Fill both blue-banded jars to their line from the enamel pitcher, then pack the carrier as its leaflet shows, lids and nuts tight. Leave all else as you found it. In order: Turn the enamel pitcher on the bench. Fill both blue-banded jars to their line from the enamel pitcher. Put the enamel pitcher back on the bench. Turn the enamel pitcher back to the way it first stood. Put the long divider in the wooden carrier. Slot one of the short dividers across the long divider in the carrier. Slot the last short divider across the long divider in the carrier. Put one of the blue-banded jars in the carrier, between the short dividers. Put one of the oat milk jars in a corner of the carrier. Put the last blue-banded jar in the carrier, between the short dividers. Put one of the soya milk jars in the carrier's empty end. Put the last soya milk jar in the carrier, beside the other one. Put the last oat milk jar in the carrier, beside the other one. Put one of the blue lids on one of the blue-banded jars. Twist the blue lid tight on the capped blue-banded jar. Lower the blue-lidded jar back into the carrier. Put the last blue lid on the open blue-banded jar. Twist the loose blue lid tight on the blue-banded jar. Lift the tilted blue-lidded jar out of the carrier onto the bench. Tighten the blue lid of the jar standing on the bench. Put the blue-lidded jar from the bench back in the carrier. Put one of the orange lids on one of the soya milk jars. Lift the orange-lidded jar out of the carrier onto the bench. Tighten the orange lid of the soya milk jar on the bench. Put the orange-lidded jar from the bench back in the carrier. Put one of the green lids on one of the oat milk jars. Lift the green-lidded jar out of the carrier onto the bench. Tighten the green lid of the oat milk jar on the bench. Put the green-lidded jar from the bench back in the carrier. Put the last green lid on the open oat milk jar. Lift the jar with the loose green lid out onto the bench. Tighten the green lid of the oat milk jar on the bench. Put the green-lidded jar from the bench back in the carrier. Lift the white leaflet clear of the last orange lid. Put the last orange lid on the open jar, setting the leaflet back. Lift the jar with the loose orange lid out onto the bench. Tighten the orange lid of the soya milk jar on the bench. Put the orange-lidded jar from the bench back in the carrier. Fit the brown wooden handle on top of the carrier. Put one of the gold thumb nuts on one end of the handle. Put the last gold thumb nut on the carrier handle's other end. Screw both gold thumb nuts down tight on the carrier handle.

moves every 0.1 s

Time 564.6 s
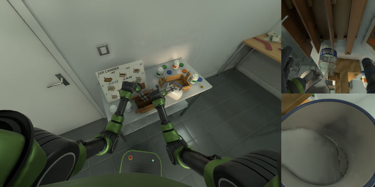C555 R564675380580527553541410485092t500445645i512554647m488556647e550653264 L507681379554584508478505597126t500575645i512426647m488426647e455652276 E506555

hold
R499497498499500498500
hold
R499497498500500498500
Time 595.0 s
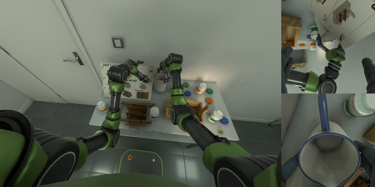C555 R546658402501600498552497415087t500448645i512552647m488553646e556629306 L507619378568563537476471593126t500575645i512426647m488426647e457650283 E506555

R504492503496461497500
R505493503498457498500
R505494502499457499500
R505494502500456501500
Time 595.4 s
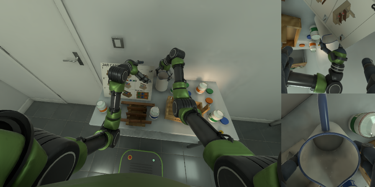C555 R548657403506600496586492449087t500448645i512552647m488553646e558621313 L507619378568563537476471593126t500575645i512426647m488426647e457650282 E506555

R504493502501457503500
R504493501502459505500
R503495500502464506500
R502504499501475505500
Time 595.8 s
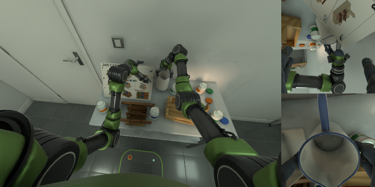C555 R549655405503600500600497496087t500448645i512552647m488553646e561614318 L507619378568563537476471593126t500575645i512426647m488426647e457650282 E506555

R501512499500487503500
R500512499
hold
hold
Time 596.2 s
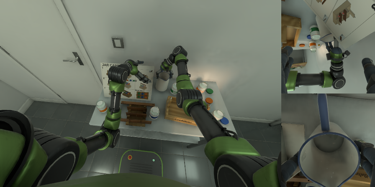C555 R549660405500600500600500507087t500448645i512552647m488553646e562611320 L507619378568563537476471593126t500575645i512426647m488426647e456650282 E506555

R500497498
hold
R500498498
R500502498501500500500
